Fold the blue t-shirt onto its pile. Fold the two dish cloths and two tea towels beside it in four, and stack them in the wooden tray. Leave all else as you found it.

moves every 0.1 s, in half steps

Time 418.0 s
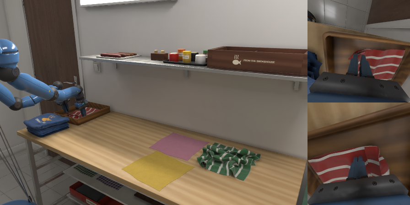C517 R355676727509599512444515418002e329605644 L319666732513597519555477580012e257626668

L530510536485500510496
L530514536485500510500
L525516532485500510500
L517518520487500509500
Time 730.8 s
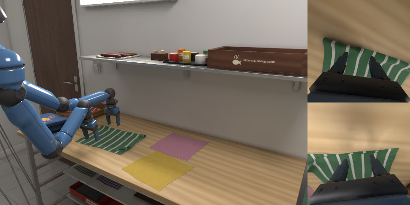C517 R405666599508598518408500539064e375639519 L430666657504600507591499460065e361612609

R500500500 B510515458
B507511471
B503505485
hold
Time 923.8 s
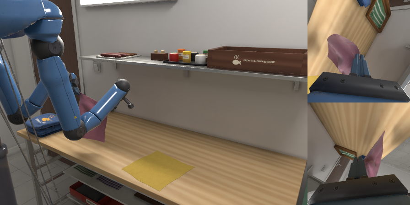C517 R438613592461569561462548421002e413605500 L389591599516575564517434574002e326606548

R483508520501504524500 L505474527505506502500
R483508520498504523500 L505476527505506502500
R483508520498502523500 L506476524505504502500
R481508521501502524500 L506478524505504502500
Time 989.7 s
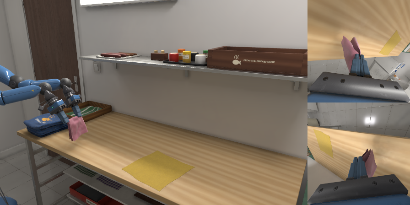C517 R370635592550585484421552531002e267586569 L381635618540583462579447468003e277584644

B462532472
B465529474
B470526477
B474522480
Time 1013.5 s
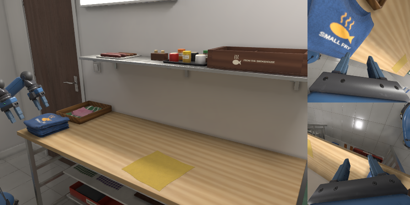C517 R301630590539592492410539517055e215619567 L313631649539592492590460482052e221617660

B521475522
B524472526
B527469530
B530467533
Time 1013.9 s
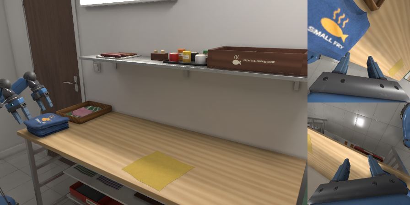C517 R312630588539592496409539510055e230619559 L319631648539592495591460488052e228617651

B532465535
B534463536
B535460538
B537459539
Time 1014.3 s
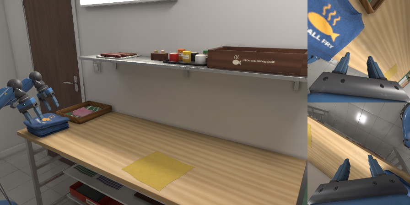C517 R331630588539592501408539498055e250619550 L331631649540592500592460500052e238617642

B537459540
B537460540
B536460539
B535461538
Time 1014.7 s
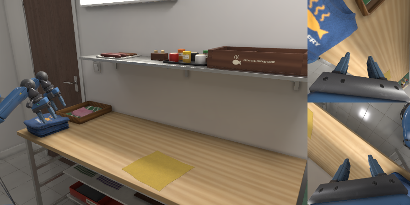C517 R347630590539592505409539488055e274618542 L340631650539592504591461510052e250617632

B534463537
B532465535
B529467532
B526469529
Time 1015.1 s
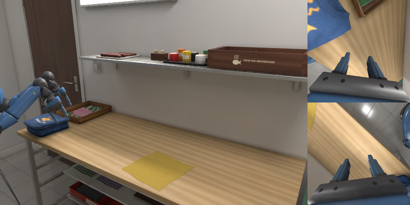C517 R365630595538592510411539478055e295618539 L350631654538592509589461521052e262617625

B524473526
B521477522
B517481518
B513485514
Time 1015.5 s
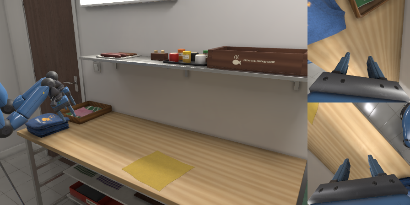C517 R374630598537592512412539472055e309618537 L356631656538592512588461527052e270617621

B509489510
B505494506
B501497503
B501494503
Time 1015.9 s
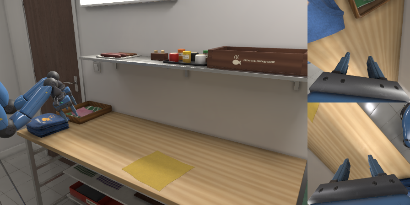C517 R376630599537592513413539470055e313618537 L357631656537592512587461528052e272617620

B504486507
B508477512
B511469516
B513461519
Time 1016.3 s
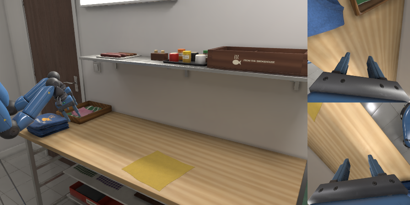C517 R382630596537592514414539467055e321618533 L361631653537592514586460532052e277617615

B515455523
B517450526
B518446528
B520442530
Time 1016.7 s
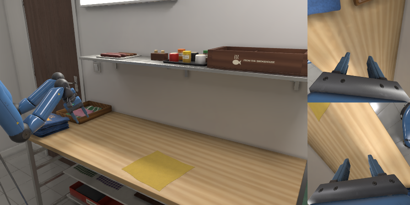C517 R396630591535592517417539460055e339618523 L370631645536592517583460539052e289617601

B521439532
B522436534
B522436534
B522436533
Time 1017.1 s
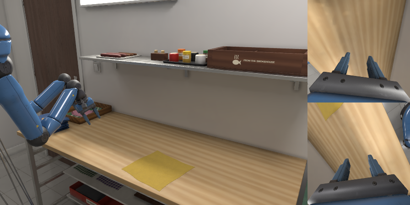C517 R415630586533592521422539451055e364619513 L383631638534592520579461547052e306617586

B522437532
B521440532
L498500501 B519444530
B517448527
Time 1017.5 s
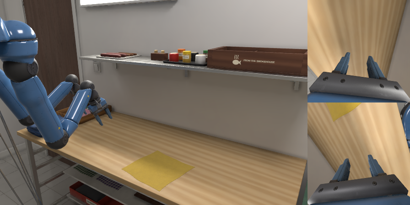C517 R430630584531592523426539445055e389618506 L394631633532592523574461554052e324617572

B516453524
B514458522
B511465519
B509473514
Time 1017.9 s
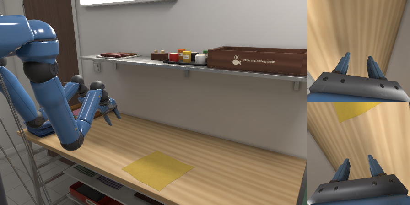C517 R443630583529592526431539440055e407618502 L404631629530592526570461559052e338617564

B506481510
B503489506
B501495502
B501495501
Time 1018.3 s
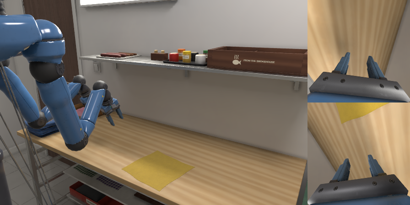C517 R446630582529592526431539439055e412618502 L406631628530592526569461560052e342617562

B501488502
B501478503
B502470503
B503463504
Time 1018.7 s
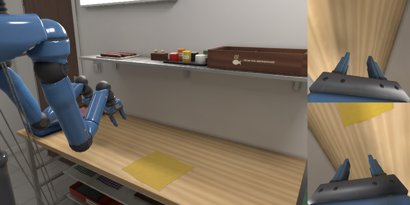C517 R453630578529592526432539438055e419618497 L412631623530592526569460561052e348617557

B503457505
B503452506
B503448507
B504444507
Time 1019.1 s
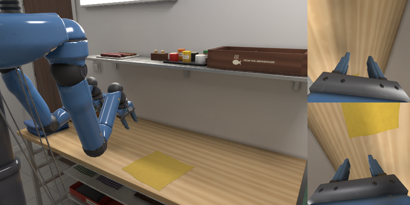C517 R470630568529592527433539437055e437618487 L429631612529592527567460562052e365617545

B504440508
B504437508
B504436508
B505436508
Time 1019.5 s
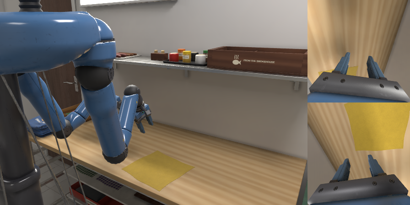C517 R489630556528592528435539435055e460619474 L447631600528592527566461564052e387617530

B505437508
B504438508
B504441507
B504444507
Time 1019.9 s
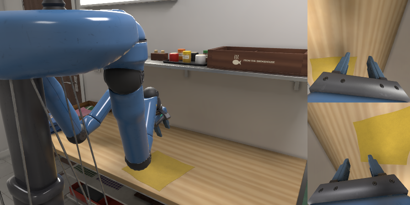C517 R511630545527592528436539434055e484619461 L468631587528592528565461565052e409617516

B503449506
B502454506
B502460505
B503467504
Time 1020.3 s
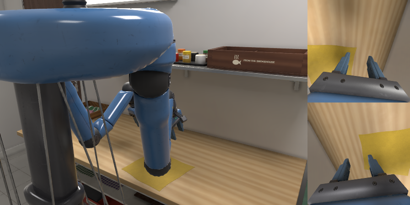C517 R529630535526592529438539432055e502619452 L485631576527592529563461567052e426617506

B502474503
B501481503
B501489502
hold
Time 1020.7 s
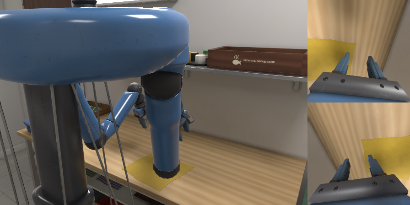C517 R535630532526592529438539432055e510619449 L491631574527592529563461567052e433617501

hold
R492508497496500502500 L492510497496500502500
R491518491494500505500 L491520491494500505500
R491530482491500509500 L492528484491500509500
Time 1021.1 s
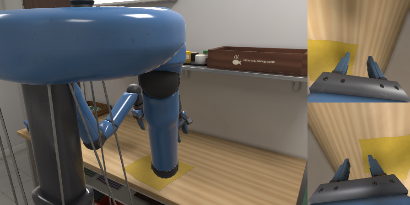C517 R533632532525593527437536431055e510619448 L489633573525593527564463568052e433618501

R491538478490500512500 L491536478490500512500
R487548475487502513500 L487548475487500513500
R482554473485502514500 L482554473485502514500
R480556474484500513500 L481556476485502514500
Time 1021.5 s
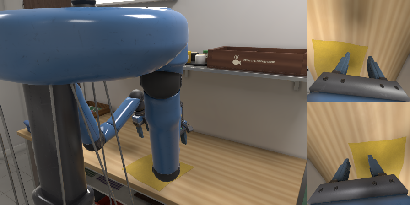C517 R531642526515597517434523429055e510620445 L486643568516597517567477570052e433618499

R483554475486500512500 L482556478486500512500
R485552479487500511500 L485552479489500510500
R487550479491500509500 L487548479491500509500
R490548480493500508500 L489548483491500509500
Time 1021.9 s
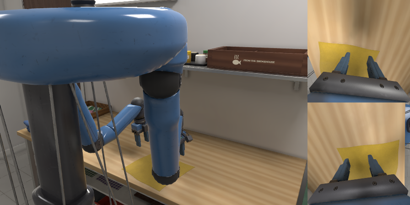C517 R527656521507600507432510427055e510621442 L482657563507600507569490572052e431619498

R489546483493500508500 L489548483491500509500
R490544485493500508500 L490544485492500506500
R492542488494500505500 L491542487494500505500
R493536490496500504500 L493536490496500504500
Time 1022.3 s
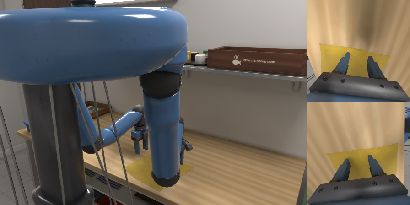C517 R525666518502600502432502427055e509621440 L480667560501600502569498572052e431619496

R494528492497500504500 L496528493
R497520495 L497520495498500501500
R498514496498500501500 L498514496
R499506498
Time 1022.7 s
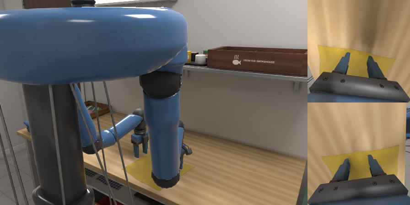C517 R524670517500600500432500427055e509621439 L480671559501600500569499572052e430620496

hold
hold
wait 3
R500500500 L502498499
hold
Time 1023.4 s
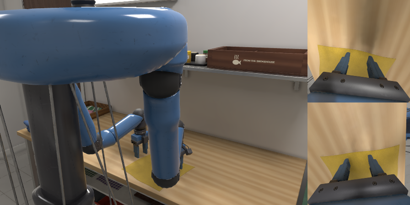C517 R524670517500600500432500427055e509621439 L480671559501600500569499572052e430620496

hold
hold
R500502500 L499502498
R500506500 L501504497
R499508498 L502508499
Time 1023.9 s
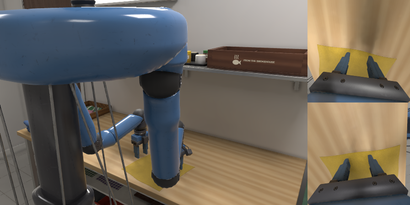C517 R524671517500600500432500427055e509621439 L480671558501600500569499572052e430620496

R497510499 L502510499
R498514501 L502510499
R500516500 L501512497499500503500
R499518498 L499514498
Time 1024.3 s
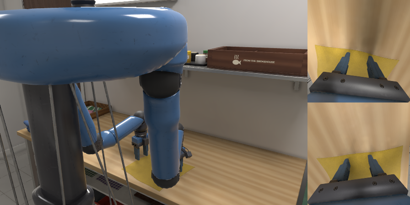C517 R524674517500600500432500427055e509622439 L481674558500600500569500572052e431620496

R500516500 L500514500
R500512500 L500514500
R500510500 L500510500
R500508500 L500508500
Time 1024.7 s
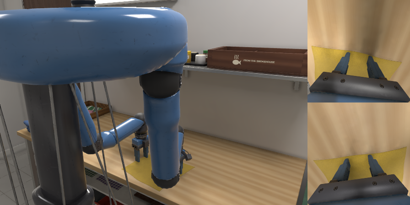C517 R524677517500600500432500427055e509622438 L481677558499600500569500572052e431620496

R500506500 L500506500
hold
R499500498 L500500500500500500503
R499500498500500500497
L500500500500500500503
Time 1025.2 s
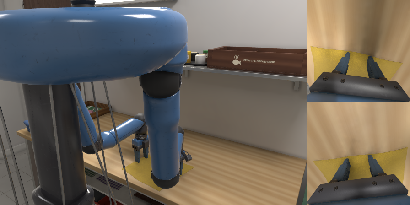C517 R524678517500600500432500427055e509622438 L481678558499600500569500572052e431620496

L500500500500500500503
L500500500500500500497
hold
hold
R501498502 L501498502500500500509
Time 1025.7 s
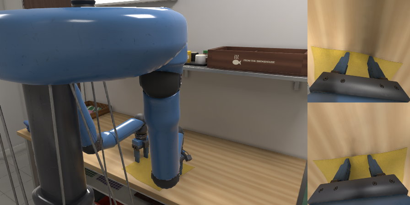C517 R524678517500600500432500427052e509622438 L481678558499600500569500572055e431620496

R501498502500500500503 L502498504
R501502502 L502502504
R501504502 L503504501
R500504500500500500497 L500506500
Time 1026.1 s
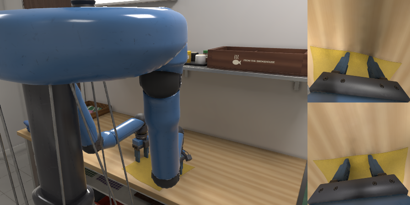C517 R524678517500600500432500427055e509621439 L481678559499600500569500572054e431619496

R500506500 L500508500
hold
hold
R503508501500500500497 L500508500500500500496
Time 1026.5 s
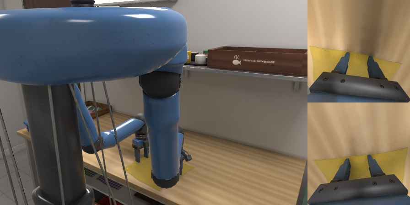C517 R524678517500600500432500427052e509621439 L481678559500600500569500572054e431619497

hold
L499508498498500501495
hold
R500508500500500500495 L500508500500500500495
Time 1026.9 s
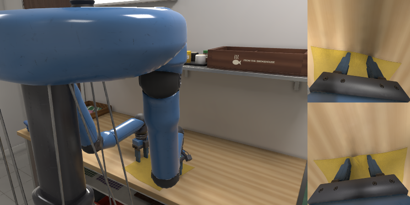C517 R524678517500600500432500426049e509621439 L481678559500600500569500572049e431619497

hold
hold
hold
R500508500500500500495 L500508500497500499495
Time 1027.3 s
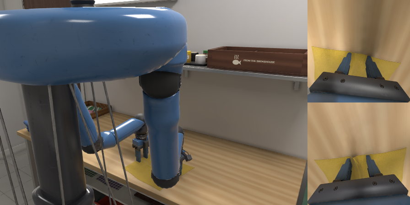C517 R524678517500600500432500426044e509621439 L481678559500600501569500572044e431619496

hold
L499508498500500500500
hold
R502508499500500500494 L500508500500500500495
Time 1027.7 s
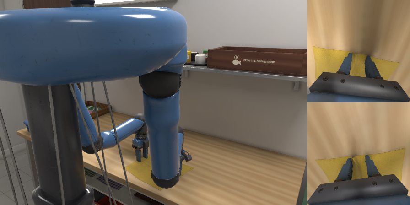C517 R524678517500600500432500426040e509621439 L481678559500600501569500572040e431619496

hold
hold
hold
R500508500500500500495 L500508500498500501494
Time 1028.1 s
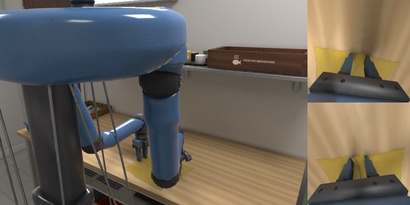C517 R524678517500600500432500426034e509621439 L481678559500600501569500572035e431619496

hold
hold
hold
R503508501500500500496 L499508498500500500497
hold
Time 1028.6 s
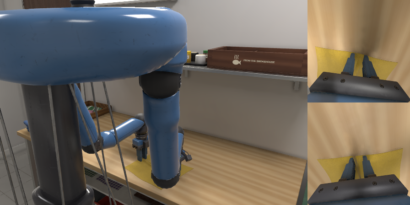C517 R524678517500600500432500426026e509621439 L481678559500600500569500573026e431619496

hold
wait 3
R500508500500500500495 L498508501498500501494
hold
hold
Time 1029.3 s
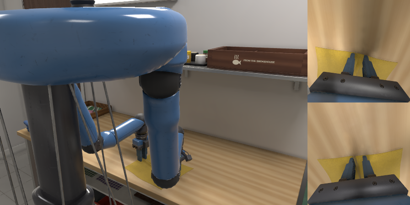C517 R524678517500600500432500426021e509621439 L481678559500600500569500572026e431619497

hold
L499508498
hold
R502508499500500500494 L499508498500500500495
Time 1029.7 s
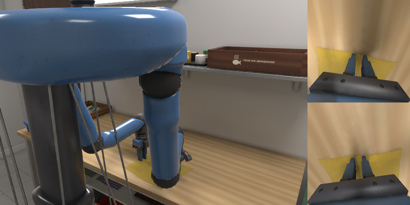C517 R524678517500600500432500426021e509621439 L481678559500600500569500573021e431619497

hold
hold
hold
R500508500500500500494 L497508499498500501494
hold
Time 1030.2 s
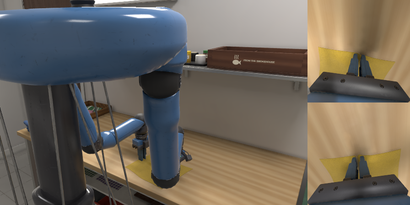C517 R524678517500600501432501426011e509622439 L481678559500600500569500573010e431619496

hold
hold
R502508499498500501497 L500508500500500500497
R502508499498500501497
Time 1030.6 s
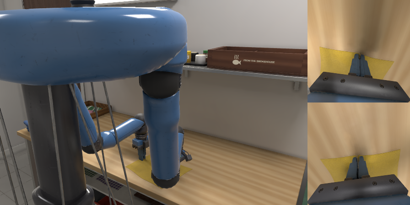C517 R524678517500600500432500426007e509621439 L481678559500600500569499573005e431619496

L498508501498500501503
hold
L498508501500500500495
R502508499500500500495
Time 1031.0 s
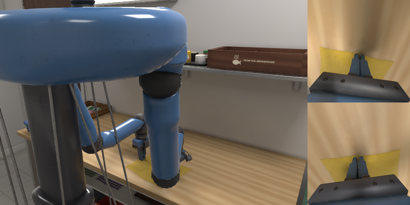C517 R524678517500600500432500426003e509621439 L481678559501600500569499573006e431619496

hold
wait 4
R502506499 L497506499
R502504499
L498504501
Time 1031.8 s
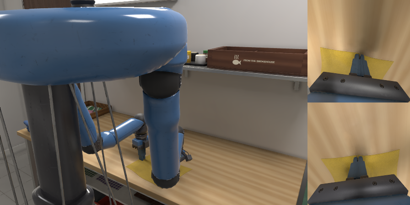C517 R524678517500600501432500426003e509622439 L481678559501600500569499573003e431620496

R501502497
L500502500
R502500499 L498500501
R502498499 L498498501
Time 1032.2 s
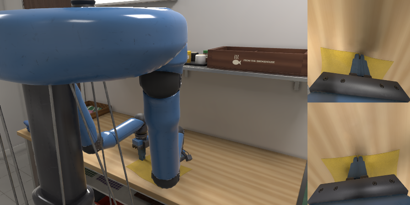C517 R524678517500600500432500426003e509622438 L481678559500600500569500573003e431620496

R502496499 L498496501
R501494497 L500494500
hold
hold
hold
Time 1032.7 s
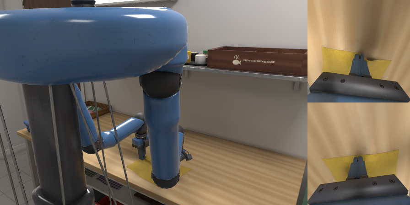C517 R524677517500600500432500426003e509622438 L481677559500600500569500573003e431620496

L498500501
R500496500 L498496501
R500490500499502498500 L498490501500502500500
R500482500 L500484500
R502476499502502499500 L500478500502502499500
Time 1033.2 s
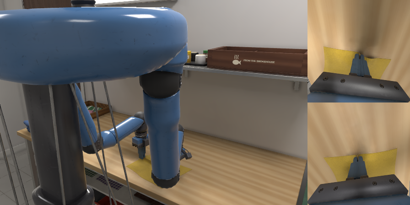C517 R524675517500600500432500427003e509622439 L481675559501600500569500572003e431619496

R503468501502502499500 L504470503
R504462503501502497500 L506464504502502499500
R504458504501502497500 L508458507504502498500
R504458504503502496500 L508458507504502498500
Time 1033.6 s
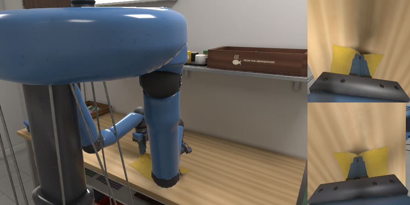C517 R525667518501600502431502428003e509621439 L482667560502600502571497571003e432619497

R507458505504504496500 L512460510503504496500
R510458506504504496500 L515460513504504496500
R515456508504506494500 L523456515506504495500
R524452512507508492500 L535452521507508492500
